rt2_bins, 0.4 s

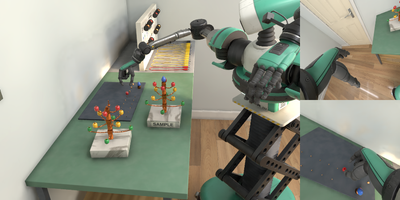R 421 -599 896, 17 20 -97, 77 -64 0, 17, tips 15 25 124, 15 69 125, 6 44 74, -10 40 66, -21 39 60. L 400 269 1187, 0 0 -100, -100 0 0, 96, tips 15 12 123, 21 -106 124, 4 -106 125, -13 -107 122, -28 -104 102. Base. Camera 996 698 1537, -43 -77 -47, -86 51 -6

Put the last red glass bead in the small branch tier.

0 125 123 121 128 128 128 211 128 128 128 128 128 128 128 128 128 128 128 128 128 128 128 128 128 128 128 128 128 0 128 128 128 128 128 128 128 128 128 128 128 128 128 128 128 128 128 128
